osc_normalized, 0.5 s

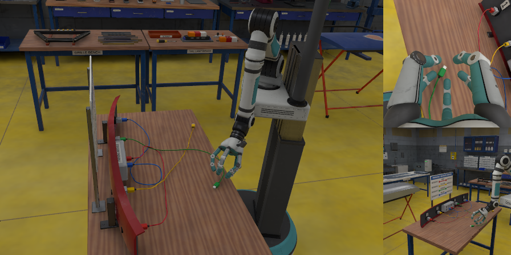R 250 455 75, 32 70 -64, 78 -58 -24, 50, tips 0 -33 147, 32 -10 146, 19 27 147, -19 27 147, -31 -10 147. Base. Camera 345 1569 910, 3 -87 -50, -99 -8 7

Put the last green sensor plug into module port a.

[0.096, 0.060, -0.204, -0.001, 0.001, -0.092, 0.37, 0.000, 0.000, 0.000, 0.000, 0.000, 0.000, 0.000, 0.000, 0.000, 0.000, 0.000, 0.000, 0.000, 0.000, 0.000, 0.000, 0.000, 0.000]
